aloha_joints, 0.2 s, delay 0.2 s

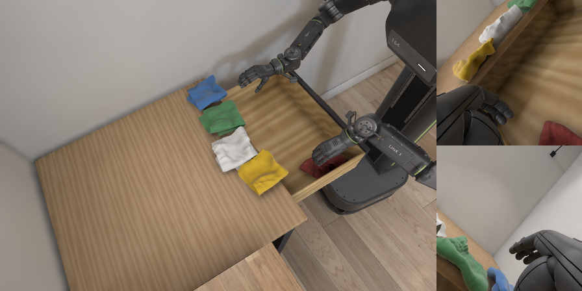R joints -2 45 -24 110 -48 -28 89, 540 -262 878, 74 4 -67, 67 4 74, 81, tips 13 -10 103, 18 89 104, 4 89 105, -10 90 102, -23 87 86. L joints 29 40 -69 123 5 -78 67, 407 84 802, 3 0 -100, -99 15 -4, 49, tips 13 -9 105, 17 -71 106, 4 -70 105, -11 -71 102, -23 -73 92. Torso joints 734. Base. Camera 873 429 1802, -11 -48 -87, -92 38 -9
[0.501, 0.691, -1.210, 2.151, 0.084, -1.355, 1.169, 0.61, 0.013, -0.009, 0.105, 0.017, -0.071, 0.106, 0.004, -0.070, 0.105, -0.011, -0.071, 0.102, -0.023, -0.073, 0.092, -0.042, 0.786, -0.427, 1.920, -0.838, -0.491, 1.554, 1.00, 0.013, -0.010, 0.103, 0.018, 0.089, 0.104, 0.004, 0.089, 0.105, -0.010, 0.090, 0.102, -0.023, 0.087, 0.086, 0.734, 0.000, 0.000, 0.000]

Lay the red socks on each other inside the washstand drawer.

[0.481, 0.665, -1.216, 2.138, 0.050, -1.397, 1.203, 0.56, 0.013, -0.015, 0.105, 0.017, -0.069, 0.106, 0.004, -0.068, 0.105, -0.011, -0.068, 0.102, -0.023, -0.070, 0.092, -0.042, 0.786, -0.427, 1.921, -0.838, -0.491, 1.555, 1.00, 0.013, -0.010, 0.103, 0.018, 0.089, 0.104, 0.004, 0.089, 0.105, -0.010, 0.091, 0.102, -0.024, 0.087, 0.086, 0.734, 0.000, 0.000, 0.000]
